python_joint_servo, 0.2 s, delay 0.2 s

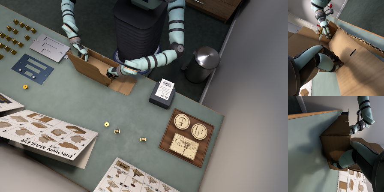R joints 47 41 -33 97 76 -49 -45, 607 -93 23, 65 11 -75, 3 98 17, 6, tips 11 31 103, 17 48 104, 4 51 104. L joints 63 45 -41 82 108 -74 -32, 605 124 32, 21 -3 -98, -9 99 -6, 0, tips 14 -35 103, 18 -43 105, 6 -46 105. Torso joints 175. Base. Camera 977 441 1022, -34 -9 -93, -46 88 8
right.servo_j([0.821, 0.713, -0.578, 1.701, 1.321, -0.862, -0.791])
right.gripper.move(0.006)
right.move_thumb(0.011, 0.031, 0.103)
right.move_index(0.017, 0.048, 0.104)
right.move_middle(0.004, 0.051, 0.104)
left.servo_j([1.106, 0.784, -0.708, 1.424, 1.877, -1.297, -0.567])
left.gripper.move(0.000)
left.move_thumb(0.014, -0.035, 0.103)
left.move_index(0.018, -0.043, 0.105)
left.move_middle(0.006, -0.046, 0.105)
torso.move(0.175)
base.move(0.000, 0.000, 0.000)

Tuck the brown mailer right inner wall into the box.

right.servo_j([0.772, 0.792, -0.545, 1.713, 1.413, -0.824, -0.887])
right.gripper.move(0.000)
right.move_thumb(0.012, 0.041, 0.101)
right.move_index(0.017, 0.043, 0.102)
right.move_middle(0.004, 0.047, 0.103)
left.servo_j([1.154, 0.707, -0.741, 1.384, 1.837, -1.289, -0.538])
left.move_thumb(0.023, -0.062, 0.088)
left.move_index(0.016, -0.028, 0.096)
left.move_middle(0.004, -0.034, 0.098)
